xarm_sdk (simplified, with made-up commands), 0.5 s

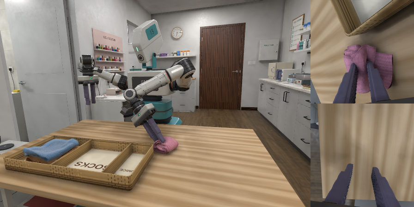R 400 -250 943, 0 0 -100, 100 5 0, 39. L 530 283 817, 13 64 -76, -15 -75 -65, 20. Base. Camera 1221 606 1137, -88 -43 -19, -44 90 -3
right.set_servo_cartesian([400.0, -250.0, 943.1, 180.0, 0.1, 93.0])
right.set_gripper_position(262)
left.set_servo_cartesian([529.6, 283.1, 816.6, -139.5, -0.1, -11.2])
left.set_gripper_position(134)
base.move(0.0, 0.0, 0.0)

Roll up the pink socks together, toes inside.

right.set_servo_cartesian([399.8, -249.8, 943.2, 180.0, 0.1, 93.0])
left.set_servo_cartesian([528.6, 276.9, 842.8, -145.9, 0.2, -11.2])
left.set_gripper_position(295)
